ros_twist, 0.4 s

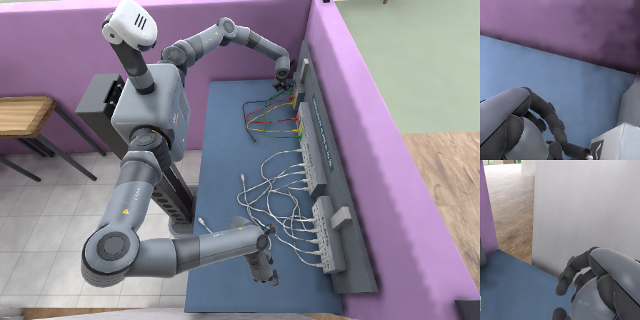R 444 -482 142, 40 11 -91, 9 -99 -8, 6, tips 17 31 108, 25 62 109, 6 44 75, -13 40 66. L 616 507 70, 55 -6 -84, 62 -64 45, 0, tips 13 -40 107, 24 -49 110, 6 -45 63, -14 -43 57. Base. Camera 364 -569 984, -3 53 -85, 100 -1 -4

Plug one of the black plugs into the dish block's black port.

right_twist: {linear: {x: 0.000, y: 0.000, z: 0.000}, angular: {x: 0.00, y: 0.00, z: 0.00}}
right_gripper: {position: 0.006}
right_thumb: {thumb_x: 0.000, thumb_y: 0.000, thumb_z: 0.000}
right_index: {index_x: 0.000, index_y: 0.000, index_z: 0.000}
right_middle: {middle_x: 0.000, middle_y: 0.000, middle_z: 0.000}
right_ring: {ring_x: 0.000, ring_y: 0.000, ring_z: 0.000}
left_twist: {linear: {x: -0.044, y: -0.002, z: 0.014}, angular: {x: 0.00, y: 0.00, z: 0.00}}
left_gripper: {position: 0.000}
left_thumb: {thumb_x: 0.000, thumb_y: 0.000, thumb_z: 0.000}
left_index: {index_x: 0.000, index_y: 0.000, index_z: 0.000}
left_middle: {middle_x: 0.000, middle_y: 0.000, middle_z: 0.000}
left_ring: {ring_x: 0.000, ring_y: 0.000, ring_z: 0.000}
cmd_vel: {linear: {x: 0.000, y: 0.000}, angular: {z: 0.000}}
